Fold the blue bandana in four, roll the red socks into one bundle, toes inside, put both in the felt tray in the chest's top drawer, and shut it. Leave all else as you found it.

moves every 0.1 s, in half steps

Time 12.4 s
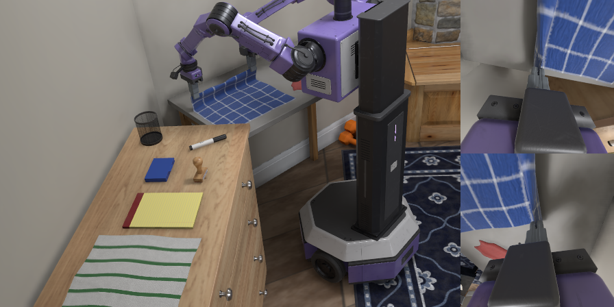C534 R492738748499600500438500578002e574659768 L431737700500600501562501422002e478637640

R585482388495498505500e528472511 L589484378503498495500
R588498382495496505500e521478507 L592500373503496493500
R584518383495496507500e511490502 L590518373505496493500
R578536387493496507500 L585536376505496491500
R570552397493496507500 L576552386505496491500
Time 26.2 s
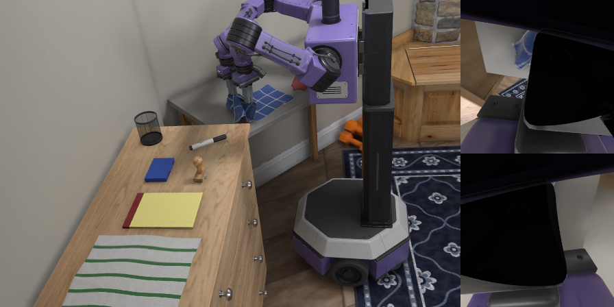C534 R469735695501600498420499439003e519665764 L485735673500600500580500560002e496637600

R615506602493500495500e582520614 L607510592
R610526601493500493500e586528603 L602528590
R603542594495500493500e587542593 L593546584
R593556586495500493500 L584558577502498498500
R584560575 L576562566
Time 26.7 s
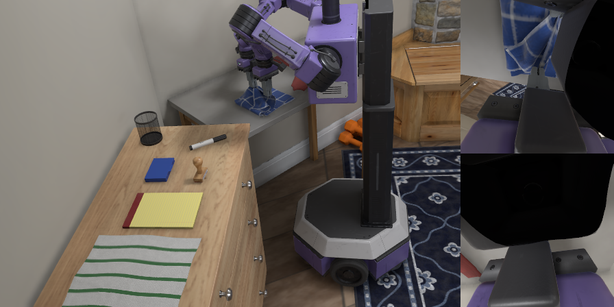C534 R491740714504600493420499439003e537670787 L505740691499600499579501561002e499635623

R574554565 L570554557e498542584
R566542554 L565544548e495544566
R554530544 L555532539e494540552
R544524535504498497500 L544526531502500498500e490536534
R533520527505498495500 L532520523505500493500
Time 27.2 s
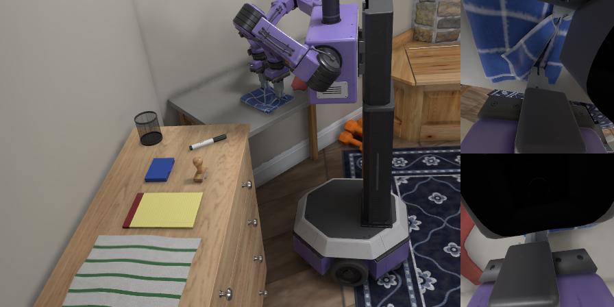C534 R503748725506599492421500439003e552676795 L517748701500600500579500561002e501640638

R528516524509500490517 L530516521508500488517
R533510527514500486500 L532512523513502484500
R538506530517500481518 L539506528517500481520
R546502533518500477500 L544502533519500479500
R546494535518500477500 L546494535517500479500
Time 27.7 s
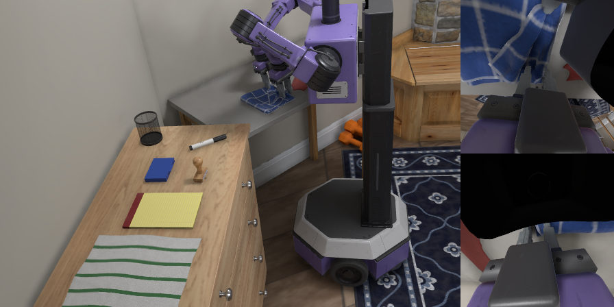C534 R511750731518598501422515440026e553675796 L524750707512599509578485560026e498644639

R546482533517500479500 L544482533517500479500
R537460526513500484504 L535460527513500484504
R523432514507500491500e501472496 L521432515507500491500e479504461
R497408496501500504512e501466496 L499408496498500502512e492480455
R471392474492500515500e497462492 L471392474488500514500e506458448
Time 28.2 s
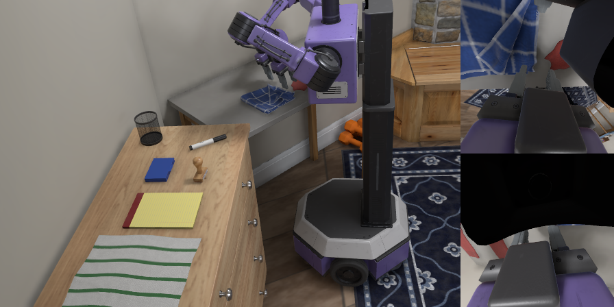C534 R515739735524597507423523441042e555670796 L528738711519597515577476559042e496645634

R452390457488498526505e488460488 L450390458482500523505e518446448
R438396447485498531500e481464483 L439396449478500528500e524444451
R441412451485498529500 L441412451480500528500
R453432459486500525500 L453434461484500523500
R469456473490500516503 L469456473486500514503
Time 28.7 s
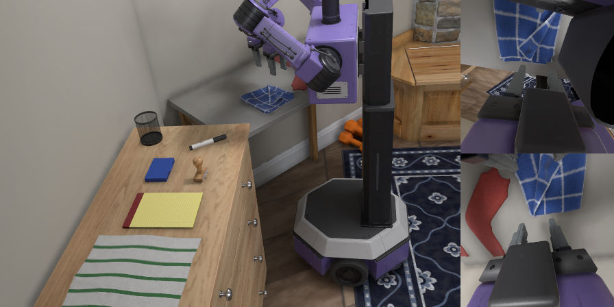C534 R504720726506600498421503439050e554663794 L517720702502600503579497561050e503632625

R485476484 L484476487
R495490495497500505500
hold
hold
R502500500500500500500
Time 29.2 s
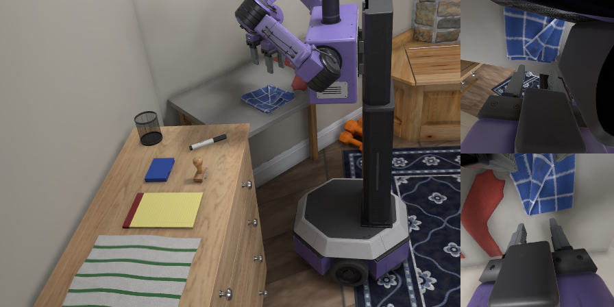C534 R502718724503600496421499439050e555662794 L516717701500600500579500561050e504630624

hold
hold
R504502512 L488518498500508502491
R504502526 L471536499500516502474
R504502548 L447562499500528500500e443562499
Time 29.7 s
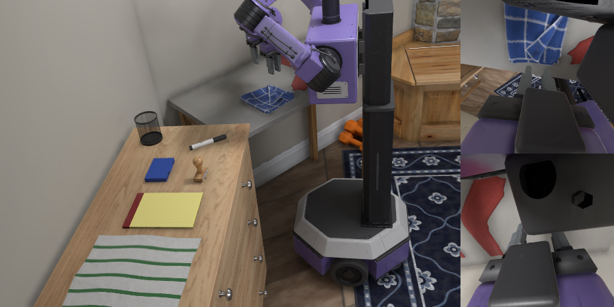C534 R503718727503600496421500439050e556662794 L513721701500600500582500557024e503631624

R504500562 L429580500502536500484e431582497
R504500572 L416596498500544500500e427596498
R504500572 L416602496500544502494e433598499
R504500560 L435600497500538502500
R505500544 L457594499502526502500
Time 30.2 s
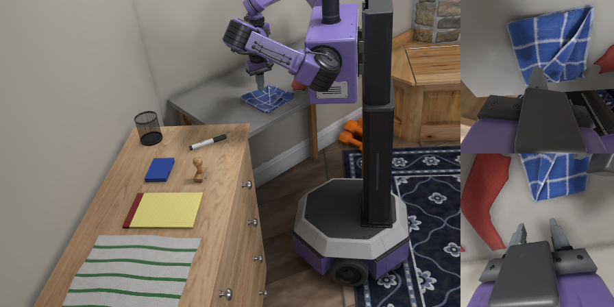C534 R503718739503600495421499439050e566667799 L498738700500600500594500534000e492646625

R504500526 L486584502502516502500
L507570505
L530548507500502500500e490540524
L542528511
L551512514502500498500
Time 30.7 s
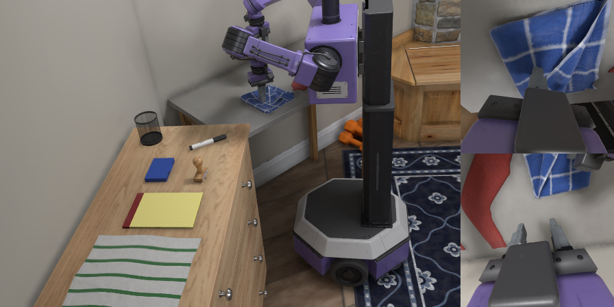C534 R503718742503600496421500439050e568668799 L500751702500600500596500528000e489653629

L555504515502500498500
L555500515502500498500
L555500515502500498500
L555500515501500496500
L557500515503500493500e496520513
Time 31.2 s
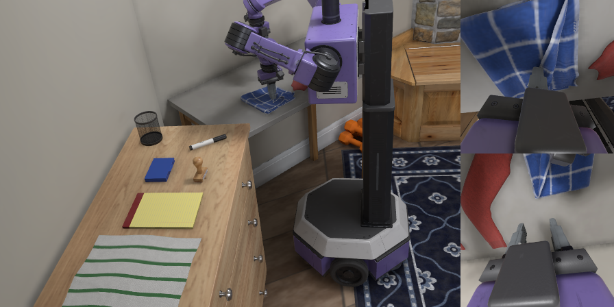C534 R503717742503600496421500439050e568668799 L510751705502600501596498528000e492652635

L557500515504500487500
L557500515506500485500
L557502515505500481500
L560500516505500481500
L560500516507500479500
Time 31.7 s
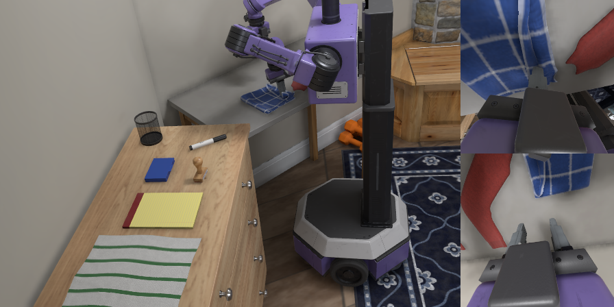C534 R503717742503600496421500439050e568668799 L521751708512599504595487527000e491655637

L559496514507500481500
L555484513505500481500e484532490
L549464512506500485510e488520488
L532436507503496491507e492496479
L508412497500490500510e501466469
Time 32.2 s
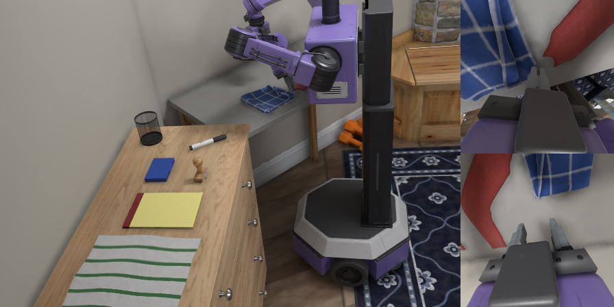C534 R503717742503600496421500439050e568668799 L531744711524597508593475528004e491657636

L477398482494478511500e513434457
L452394466488466522524e524416449
L436396456485456529500e536408447
L431404453483452531507e540414451
L440422459486458527500
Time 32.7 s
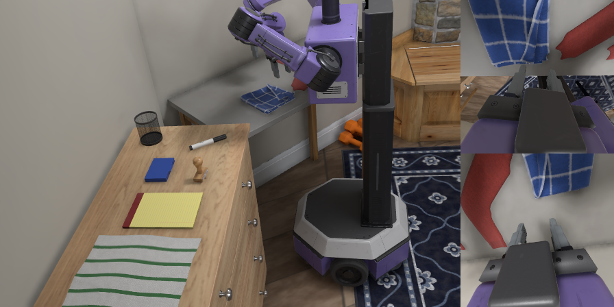C534 R503717742503600496421500439050e568668799 L522725705509599505587490549045e497639627

L454442469489468520500
L473466482
L488484492495492507500
hold
hold
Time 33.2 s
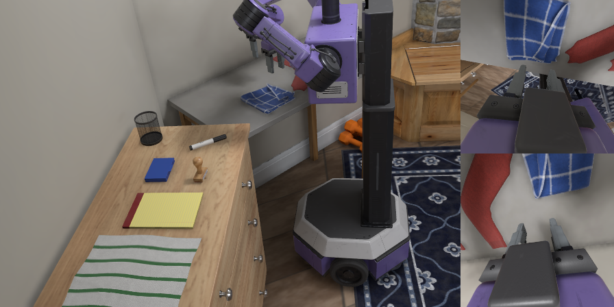C534 R503718742503600496421500439050e568668799 L516717701500600500579500561045e503631624

L502502500500500500500
hold
hold
hold
R504502499 L502502500
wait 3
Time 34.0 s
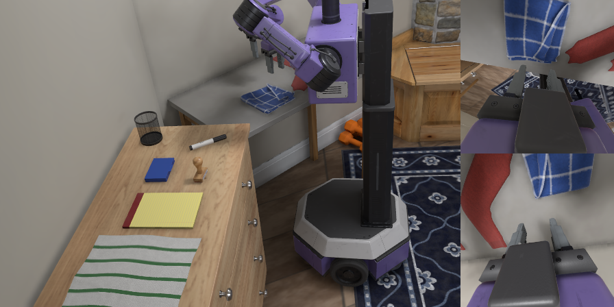C534 R503718742503600496421500439050e568668799 L515718701500600500579500561045e502631624

R501516482500500500492 L497516494500500500492
R496532464500502500475 L492534487500502500478
R489558437 L482558477e464538492
R482574418500504500485e400502472 L473576470500504500485e458546489
R480588402500504500500 L468588465e453554488
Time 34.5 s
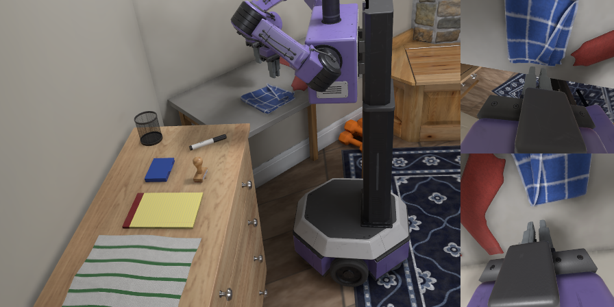C534 R501725735503600496420500440009e561667797 L513725698500600500580500560007e500634623

R479594398498504500491 L470594465500504500493
R485596409498504500500 L477596471
R490594431 L484594478500504500500
R497586460 L496586490e468554517
R505578483 L506576499e473552523
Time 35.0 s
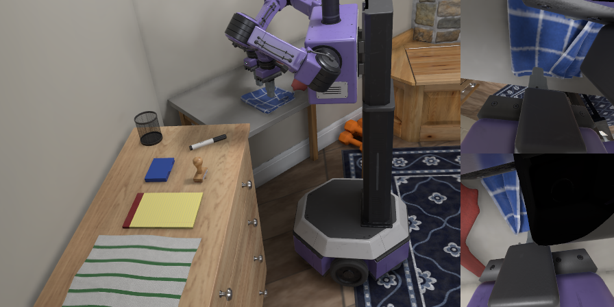C534 R498742719504600496419501442000e542671790 L508742693500600500581500558000e494642624

R514558502 L520556511
R522538512500500500500 L531536517502500500500
R529518517 L540518524
R532506519502500498500 L545508525504500499500
R532502521 L545502527
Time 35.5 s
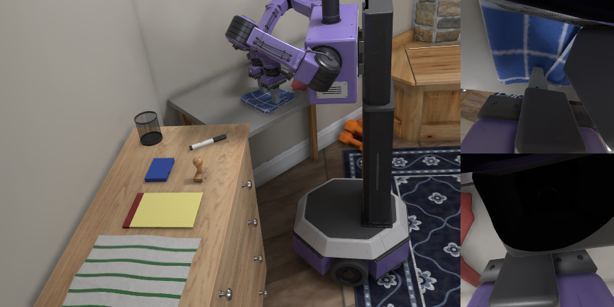C534 R501751720504600496419501442000e544674791 L513752696501600500582499558000e494646632

R532502521 L543500527502500498500
R532502521502500498500e518512511 L543500527502500498500e497520521
R532502523503500495500 L545500527503500495500
R532500523507500493500 L547500527507500493500
R532500523508500488500 L547500527508500488500
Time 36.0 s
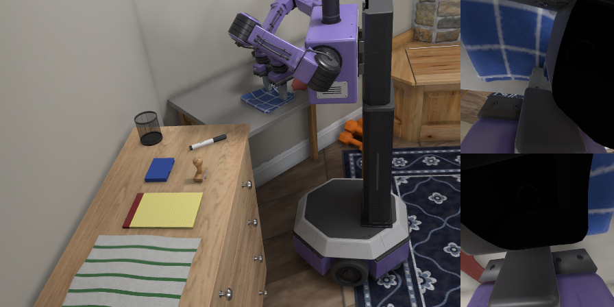C534 R507751724506600497419503442000e550675795 L521752701503600501582497558000e496647638

R534500523512500486500 L547500527512500486500
R534500523513500482500 L547500527511500484500
R534500523513500482500 L547500529513500482500
R534496523513500482500 L547498529513500482500
R534486523513500482500 L545486529513500482500e473538484
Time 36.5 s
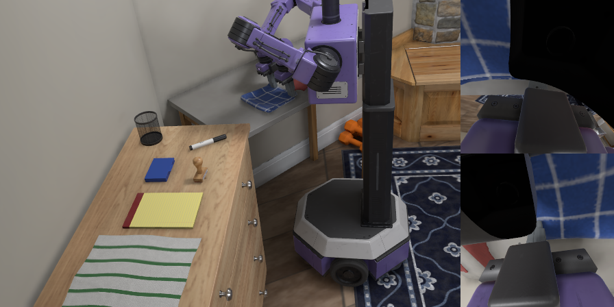C534 R513751729516599505420516443000e550673794 L530751706513599509581484557000e495650639

R532468519511500484510 L543468525511500484510e476528480
R522440512507500491507 L529438515509500490507e483506468
R509414503502500498520 L511414502502500498510e491480459
R486398486493500509500 L479398483494500511500e502458451
R467394473487500518527 L452394468485500521520e509446446
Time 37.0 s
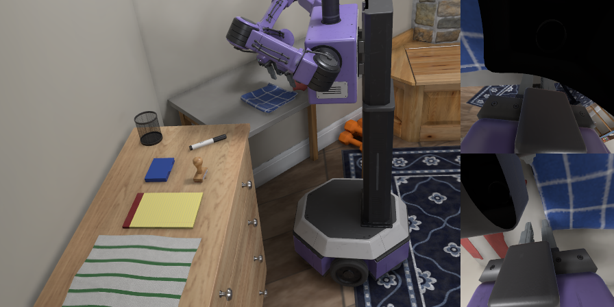C534 R517741732523597509421525444020e553667794 L535741710520597515579475556020e494647634

R453398461482500525500 L432398455480500528500e517442444
R449404460480500528507 L425404452478500528507e520446448
R455422463482500525500 L436422458482500523500
R467442473487500518500 L452442468487500518500
R481468483492500512500 L472468480492500512500
